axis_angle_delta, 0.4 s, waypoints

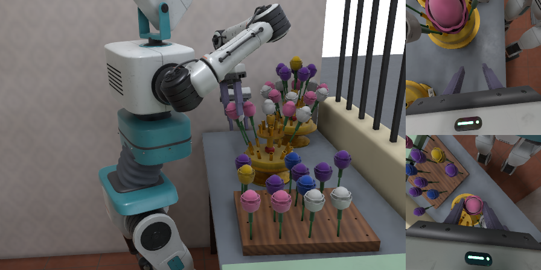R 344 -4 284, 2 -21 -98, -22 95 -21, 53. L 479 179 142, -11 -40 -91, -96 27 -1, 54. Base. Camera -320 -1118 704, 41 84 -36, 89 -45 -3

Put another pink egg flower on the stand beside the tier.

right position: 0.7 -0.2 -1.4; rotation: -0.10 -0.99 0.00 1.2; gripper: 4.9
left position: 0.0 0.0 0.0
base: 0.0 0.0 0.0
